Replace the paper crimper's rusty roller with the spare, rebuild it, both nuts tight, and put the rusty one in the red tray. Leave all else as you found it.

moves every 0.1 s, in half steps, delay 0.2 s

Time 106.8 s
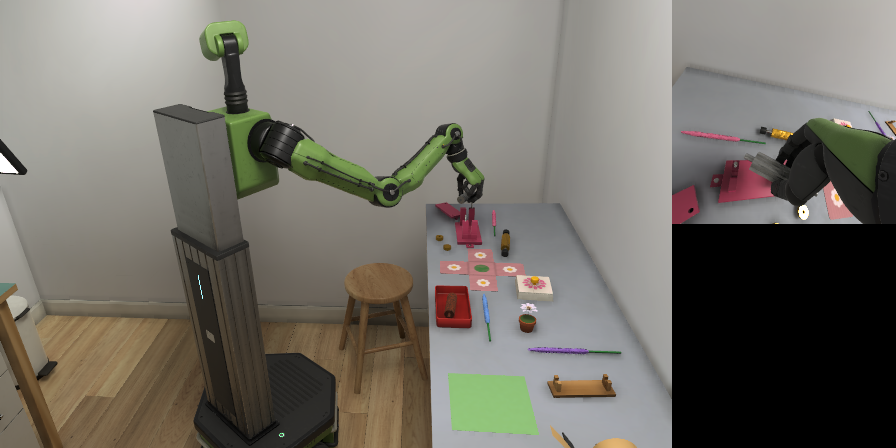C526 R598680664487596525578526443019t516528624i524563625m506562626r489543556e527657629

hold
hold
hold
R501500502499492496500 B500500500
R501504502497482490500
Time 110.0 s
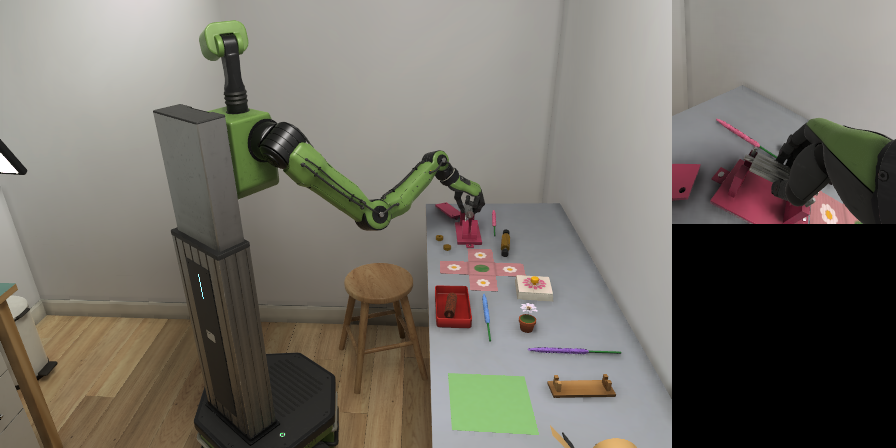C526 R601695665508599514598494483019t515528624i524563625m506562625r489543556e517672618

R498530501502500501500
R498528501
R498530501
R498532499
R498532499502500501500
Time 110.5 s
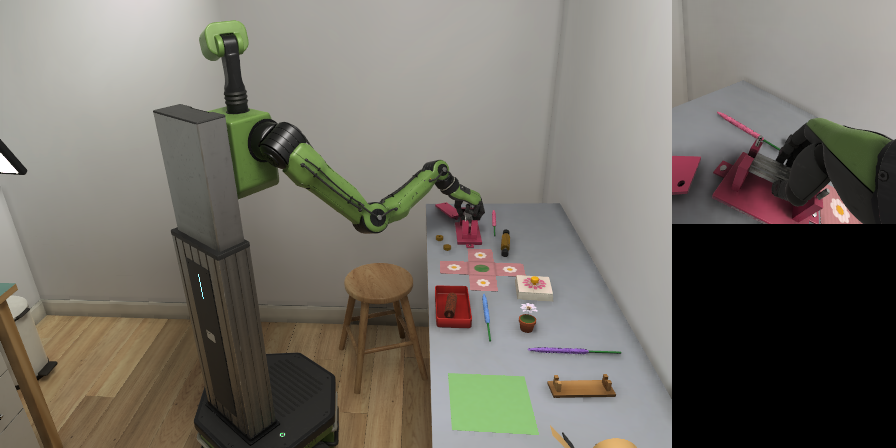C526 R601703665508598516598495483019t515528624i524563625m506562625r489543556e515674618

R498528501
R498518501
hold
hold
hold
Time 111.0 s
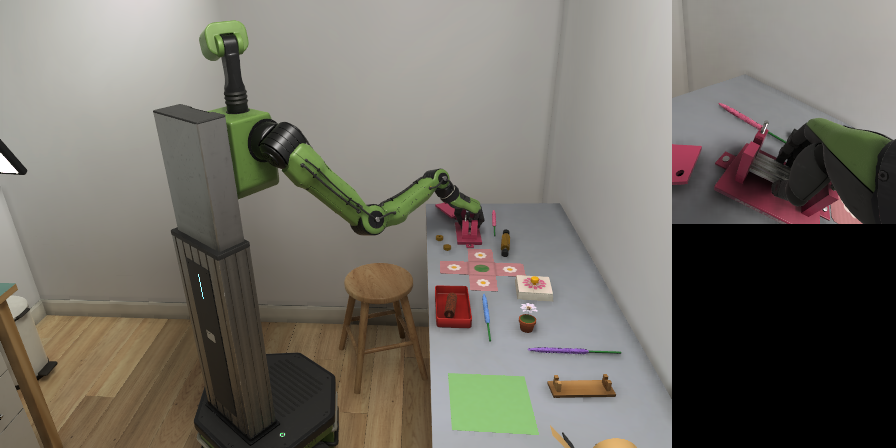C526 R601708665507598517598495483019t515528624i524563625m506562625r489543556e514675617

Rt502517495i499492497m500490495
Rt500501500i500499500m500499500
Rt500499500i500502500m500501500
Rt500498500i500503500m500502500
Rt500497500i500503500m500503500
Rt500493499i500507500m500508499r500499502
Rt500489500i500511500m500513499r501497507
Rt500492500r501498505
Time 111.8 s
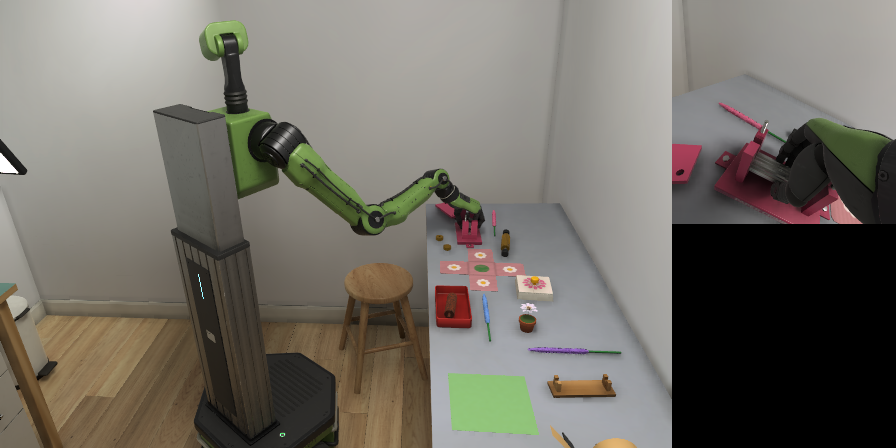C526 R601708665507598517598496483027t515525624i524567625m506566626r489543556e514675617

Rm500506500r501498509
Rm500501500r500500508
Rr500500507
Ri499501500r500501505
hold
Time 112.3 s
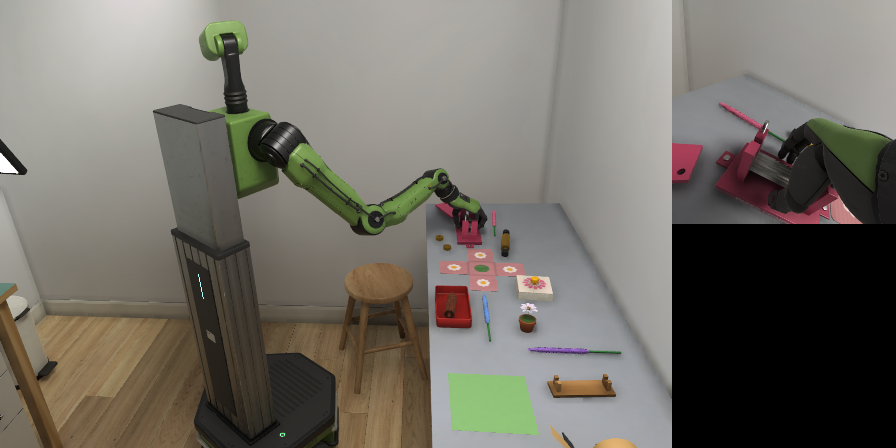C526 R601708665507598517598495483047t515516624i524577625m507578625r490540567e514675617

Rr500500502
Rr500501501
Rr500501500
R502488499r500501499
R502462499498502501500
R500432500496502501500
R499408502494500502500r501500499
